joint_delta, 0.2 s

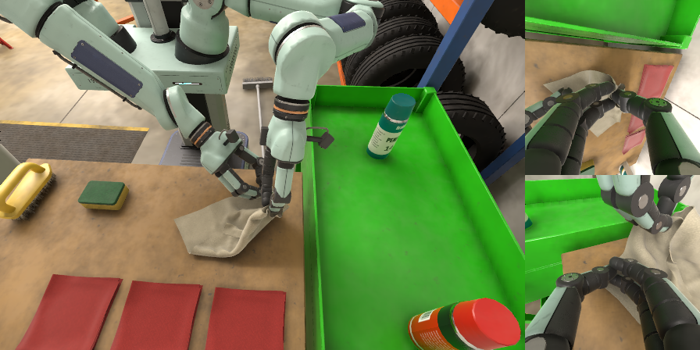R joints -29 75 19 95 12 -28 51, 527 397 829, 35 74 -57, 91 -42 0, 0, tips 0 -4 174, 15 4 177, -15 4 176. L joints 78 76 98 112 109 -94 69, 604 428 901, 42 -11 -90, 90 16 40, 0, tips 0 10 176, 15 -7 178, -15 -6 178. Torso joints 497. Camera 872 433 1345, -60 -6 -80, -8 100 -2

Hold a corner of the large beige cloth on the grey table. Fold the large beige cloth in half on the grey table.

R499503499499500503500500t500522486i500481490m500481491 L503504503499502502489500t500472484i500521489m500522489
